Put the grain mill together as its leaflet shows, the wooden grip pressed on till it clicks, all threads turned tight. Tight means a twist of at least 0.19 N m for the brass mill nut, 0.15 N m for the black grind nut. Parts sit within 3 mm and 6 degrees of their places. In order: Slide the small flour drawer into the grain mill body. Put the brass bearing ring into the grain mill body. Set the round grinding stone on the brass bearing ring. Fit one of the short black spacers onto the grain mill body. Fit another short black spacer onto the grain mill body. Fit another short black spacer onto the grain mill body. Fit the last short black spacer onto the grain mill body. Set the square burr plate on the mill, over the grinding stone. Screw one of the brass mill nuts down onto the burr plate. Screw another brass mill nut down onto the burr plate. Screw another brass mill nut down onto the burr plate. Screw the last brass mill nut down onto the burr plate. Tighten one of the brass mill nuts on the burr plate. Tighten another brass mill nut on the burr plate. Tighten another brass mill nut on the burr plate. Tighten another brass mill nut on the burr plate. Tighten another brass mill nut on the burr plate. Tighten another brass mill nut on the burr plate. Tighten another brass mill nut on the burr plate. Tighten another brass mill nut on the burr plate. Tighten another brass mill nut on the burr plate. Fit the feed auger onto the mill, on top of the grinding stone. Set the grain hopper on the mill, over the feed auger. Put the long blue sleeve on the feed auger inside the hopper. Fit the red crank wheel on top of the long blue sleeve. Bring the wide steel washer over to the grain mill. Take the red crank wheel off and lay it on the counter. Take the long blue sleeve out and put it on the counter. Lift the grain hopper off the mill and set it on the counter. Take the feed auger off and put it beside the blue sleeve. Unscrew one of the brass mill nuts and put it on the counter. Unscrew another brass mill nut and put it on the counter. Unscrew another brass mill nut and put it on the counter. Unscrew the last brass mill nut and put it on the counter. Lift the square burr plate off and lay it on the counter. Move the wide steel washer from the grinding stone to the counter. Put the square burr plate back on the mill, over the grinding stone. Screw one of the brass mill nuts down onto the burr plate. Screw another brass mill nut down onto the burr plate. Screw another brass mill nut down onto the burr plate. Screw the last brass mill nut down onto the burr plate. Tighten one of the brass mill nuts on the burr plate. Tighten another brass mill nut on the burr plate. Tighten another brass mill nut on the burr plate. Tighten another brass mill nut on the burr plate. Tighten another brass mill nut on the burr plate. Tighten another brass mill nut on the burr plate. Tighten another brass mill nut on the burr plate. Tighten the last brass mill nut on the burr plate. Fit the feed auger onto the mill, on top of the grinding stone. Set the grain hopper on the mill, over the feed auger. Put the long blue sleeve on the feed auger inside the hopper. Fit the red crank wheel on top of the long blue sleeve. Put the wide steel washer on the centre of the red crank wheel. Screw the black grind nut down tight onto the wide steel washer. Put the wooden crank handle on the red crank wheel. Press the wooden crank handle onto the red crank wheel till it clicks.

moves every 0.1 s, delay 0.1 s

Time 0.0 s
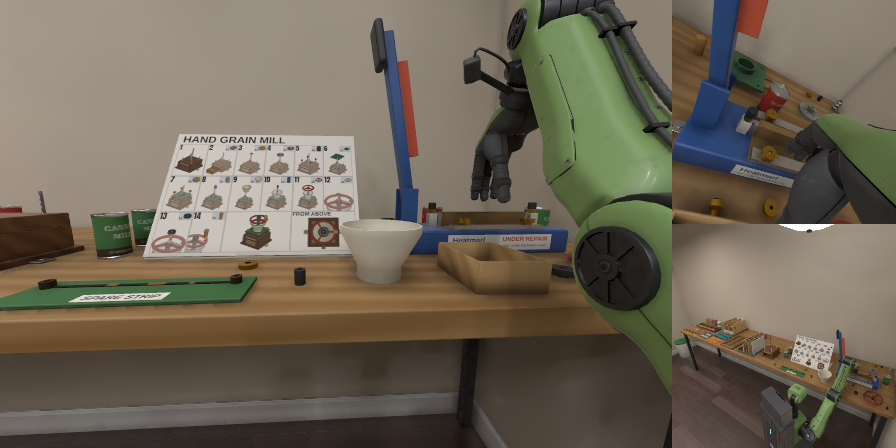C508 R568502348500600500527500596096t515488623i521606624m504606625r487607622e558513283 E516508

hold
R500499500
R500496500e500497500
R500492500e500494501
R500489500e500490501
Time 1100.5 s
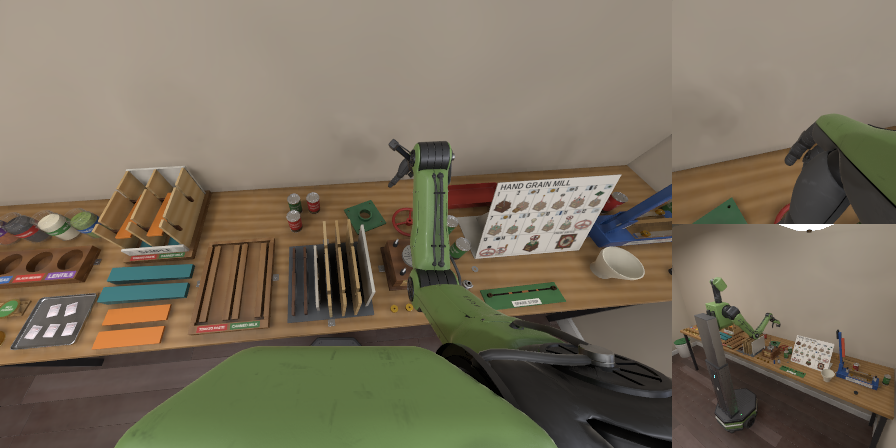C558 R549629377470594516555504584050t515502624i515591625m506543575r490540566e554621285 E500558

R461479516505491503500
R473508511503494502500
R487538505502497501500
R497555500
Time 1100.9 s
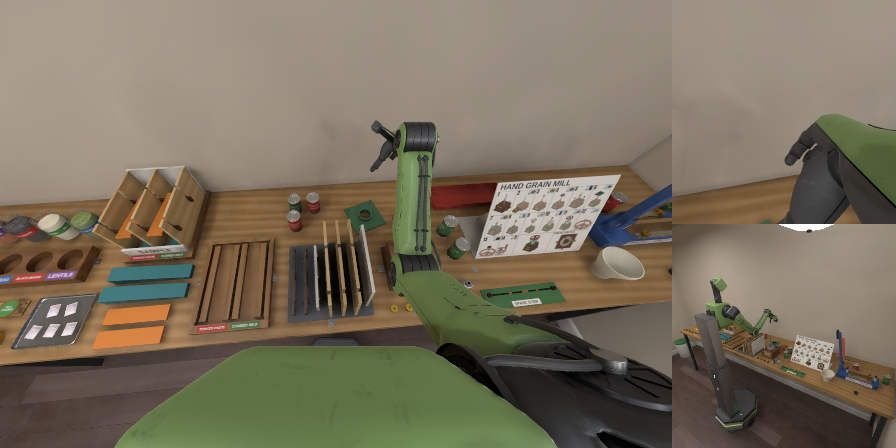C558 R534625384464592517544500590050t515502624i515591625m506543575r490540566e544619288 E500558

R500557499
R501557500
R500557500500501500500
R500557500
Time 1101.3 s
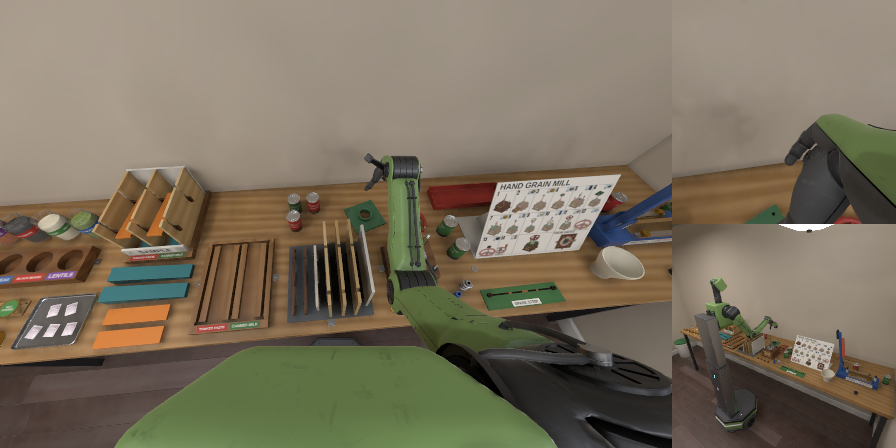C558 R533645384464591518544500590050t515502624i515591625m506543575r490540567e543623282 E500558

R501556500
R501555499
R501551499
R501543499
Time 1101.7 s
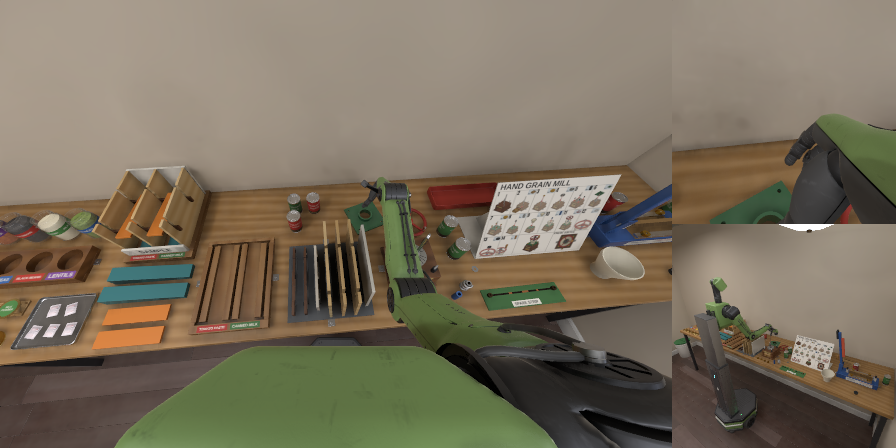C558 R534669384464591518544500590050t515502624i515591625m506543575r490540567e544625279 E500558

R501532500
R501517500
hold
R501500500
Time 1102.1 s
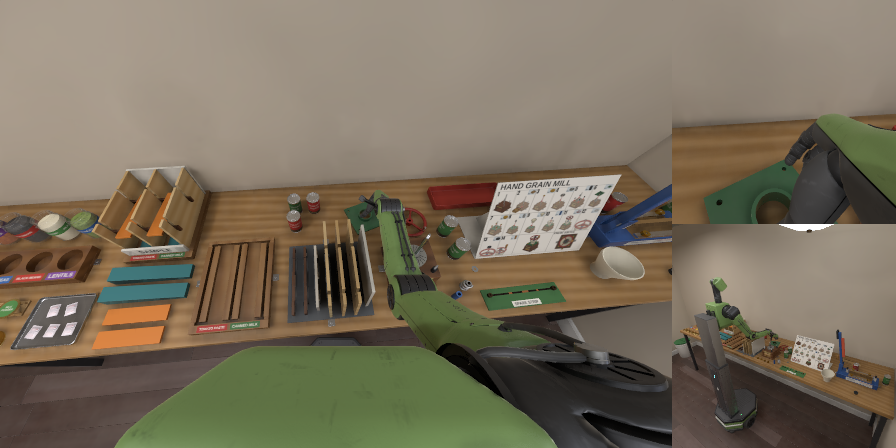C558 R534683384464591518544500590050t515502624i515591625m506543575r490540567e544624281 E500558

hold
hold
R500515500
R499529500
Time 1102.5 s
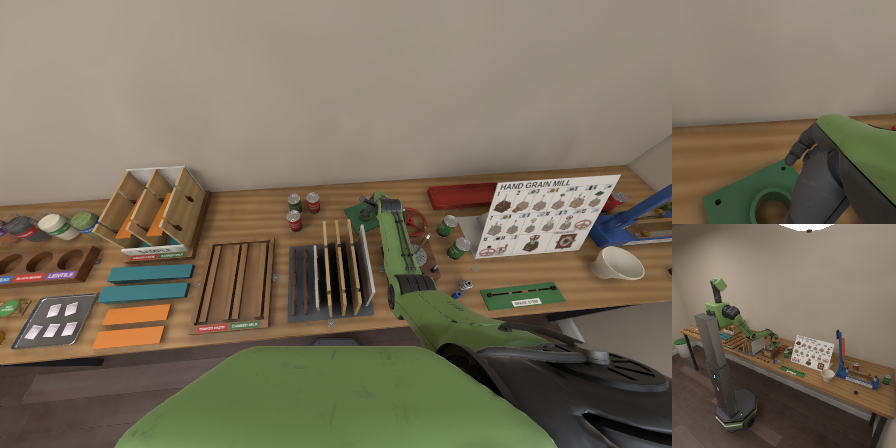C558 R534683384464591518545500590050t515502624i515591625m506543575r490540567e544624281 E500558

R499531500
R500523501
R500513500
hold
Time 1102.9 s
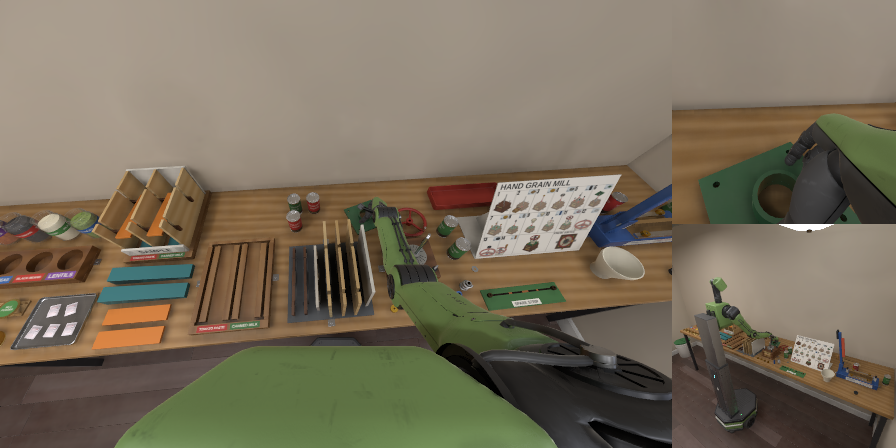C558 R533695384464591518544500590050t515502624i515591625m506543575r490540567e544620286 E500558

R500500500
hold
hold
Rt500506500i500494500
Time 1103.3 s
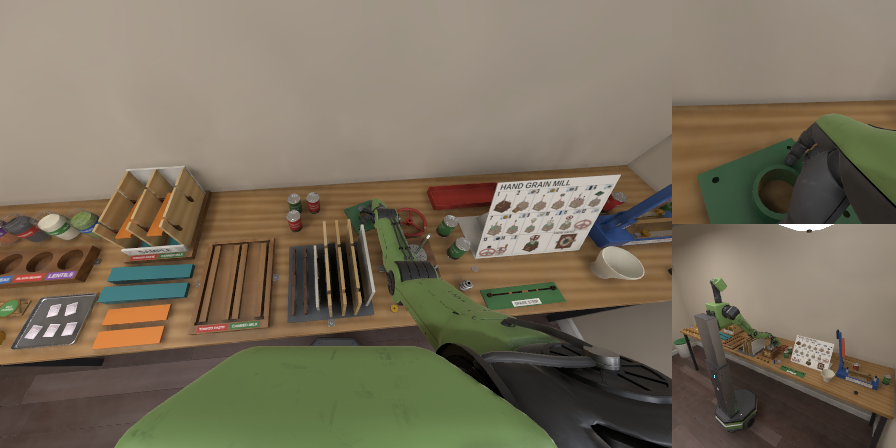C558 R533696384464591518545500590050t515502624i515591625m506543575r490540567e544620287 E500558

Ri500493500
Rt500506500i500494500
Rt500505500i500494500
Rt500505500i500494500
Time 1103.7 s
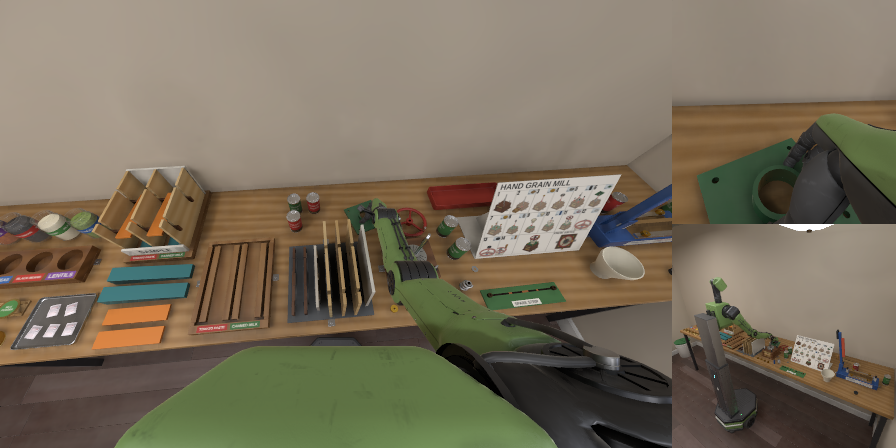C558 R533696384464591518545500590041t516508624i515585625m506543575r490540567e544620287 E500558

Rt500505500i500494500
Ri500500501
Ri500496500m500500499r500500499
Rt500511499i501488499m500500497r500500497
R500500500t501519498i502479497
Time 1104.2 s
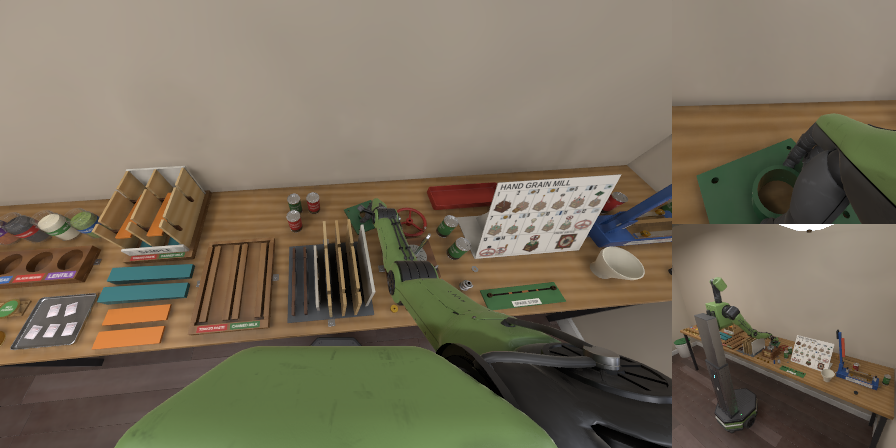C558 R534696384464591518545500590036t516512624i515582626m506543575r490540566e544620287 E500558

Rt501521497i502478496m500500497r500500497
Rt501523497i502477496m500500497r500500497
Rt501523496m500500497r500500497
Rm500500497r500500497
